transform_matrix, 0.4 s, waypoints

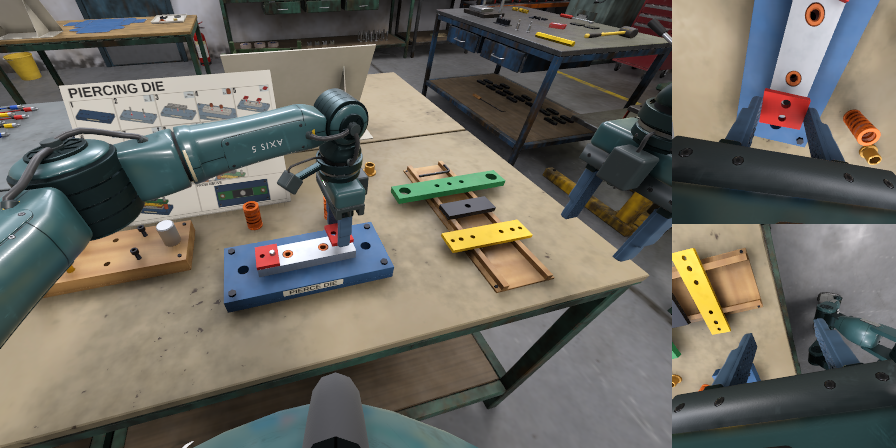R 388 -331 213, -1 0 -100, -96 -27 1, 68. L 511 -4 95, -1 1 -100, 95 32 0, 50. Base. Head 0 43. Camera 112 0 480, 73 0 -68, 0 -100 0
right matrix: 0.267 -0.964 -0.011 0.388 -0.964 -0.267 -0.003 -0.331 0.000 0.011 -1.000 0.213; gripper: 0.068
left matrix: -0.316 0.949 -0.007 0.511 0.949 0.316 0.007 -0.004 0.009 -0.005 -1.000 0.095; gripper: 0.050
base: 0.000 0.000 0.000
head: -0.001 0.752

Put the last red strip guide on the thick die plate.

left matrix: -0.256 0.967 -0.005 0.517 0.967 0.256 0.004 -0.012 0.005 -0.004 -1.000 0.090; gripper: 0.040
